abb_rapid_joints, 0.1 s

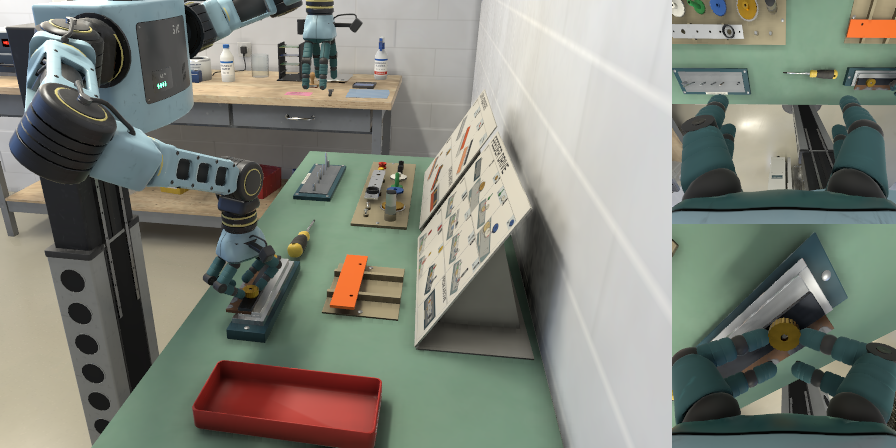R joints 74 63 -112 126 -119 66 18, 325 -221 42, 0 0 -100, -62 -79 0, 23, tips 19 -19 109, 19 20 109, -19 15 106, -19 -15 106. L joints 113 59 -91 121 -70 100 -26, 381 199 355, 0 0 -100, 0 -100 0, 112, tips 19 66 131, 19 -66 131, -19 -66 131, -19 66 131. Torso joints 842. Base. Camera 638 -1050 577, -16 90 -41, 98 18 0
T_ROB_R: MoveAbsJ [73.7,63.4,-111.8,125.8,-119.3,66.0,18.4], vmax, fine, tool0;
T_ROB_R: g_MoveTo 23.1;
T_ROB_R: Set_thumb [18.6,-19.3,109.0];
T_ROB_R: Set_index [18.6,20.0,109.1];
T_ROB_R: Set_middle [-18.6,15.1,106.5];
T_ROB_R: Set_ring [-18.6,-15.1,106.5];
T_ROB_L: MoveAbsJ [112.8,58.6,-90.6,120.9,-70.0,99.8,-26.0], vmax, fine, tool0;
T_ROB_L: g_MoveTo 111.7;
T_ROB_L: Set_thumb [18.6,66.1,131.0];
T_ROB_L: Set_index [18.6,-66.1,131.1];
T_ROB_L: Set_middle [-18.6,-66.1,131.1];
T_ROB_L: Set_ring [-18.6,66.1,131.0];
Set_torso [841.8];
Set_base [0.0,0.0,0.0];

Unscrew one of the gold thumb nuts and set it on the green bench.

T_ROB_R: MoveAbsJ [77.6,65.2,-116.2,126.2,-118.5,64.1,-20.9], vmax, fine, tool0;
T_ROB_R: g_MoveTo 8.2;
T_ROB_R: Set_thumb [18.6,-15.9,106.8];
T_ROB_R: Set_index [18.6,14.6,106.1];
T_ROB_R: Set_middle [-18.6,14.8,106.3];
T_ROB_R: Set_ring [-18.6,-14.8,106.3];
T_ROB_L: MoveAbsJ [112.7,58.6,-90.7,120.8,-70.1,99.8,-26.1], vmax, fine, tool0;
Set_base [0.1,0.0,0.0];
